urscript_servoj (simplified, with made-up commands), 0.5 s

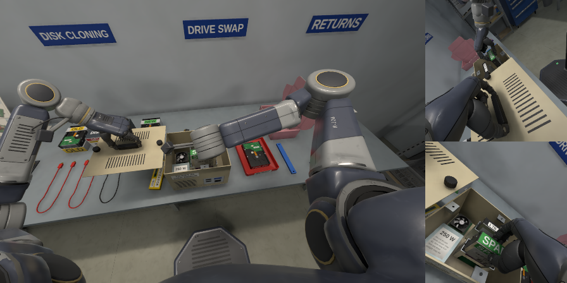R joints 19 95 -98 117 55 -88 102, 415 -26 993, -1 -1 -100, 100 -2 -1, 20, tips 15 30 124, 23 64 125, 5 64 125, -10 43 56, -22 42 51. L joints 55 70 -60 84 101 -102 -62, 459 237 1042, 0 0 -100, 3 100 0, 44, tips 15 -7 124, 15 -86 126, 6 -45 63, -10 -43 56, -22 -42 51. Torso joints 601. Base. Head -10 52. Camera 109 -12 1455, 60 -11 -79, -17 -98 0
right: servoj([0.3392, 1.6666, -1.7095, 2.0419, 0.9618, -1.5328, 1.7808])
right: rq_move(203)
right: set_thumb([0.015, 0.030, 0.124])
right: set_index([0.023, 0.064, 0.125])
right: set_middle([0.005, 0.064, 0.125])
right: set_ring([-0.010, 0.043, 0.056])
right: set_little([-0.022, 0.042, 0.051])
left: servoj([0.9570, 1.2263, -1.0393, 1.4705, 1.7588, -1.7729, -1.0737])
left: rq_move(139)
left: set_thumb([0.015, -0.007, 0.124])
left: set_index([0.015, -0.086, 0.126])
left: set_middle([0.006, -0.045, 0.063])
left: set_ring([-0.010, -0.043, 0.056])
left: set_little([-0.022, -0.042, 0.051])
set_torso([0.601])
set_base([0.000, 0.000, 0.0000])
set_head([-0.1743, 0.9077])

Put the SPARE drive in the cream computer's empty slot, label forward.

right: servoj([0.3257, 1.5872, -1.8209, 2.0249, 0.8421, -1.4886, 1.8328])
right: rq_move(243)
right: set_thumb([0.020, 0.069, 0.105])
right: set_index([0.020, 0.042, 0.116])
right: set_middle([0.005, 0.044, 0.116])
right: set_little([-0.021, 0.041, 0.052])
left: servoj([0.9581, 1.2269, -1.0383, 1.4734, 1.7600, -1.7734, -1.0717])
left: rq_move(180)
left: set_thumb([0.016, -0.025, 0.123])
left: set_index([0.016, -0.069, 0.125])
left: set_ring([-0.010, -0.044, 0.055])
left: set_little([-0.022, -0.041, 0.051])
set_torso([0.602])
set_base([0.000, 0.000, -0.0004])
set_head([-0.1733, 0.9071])
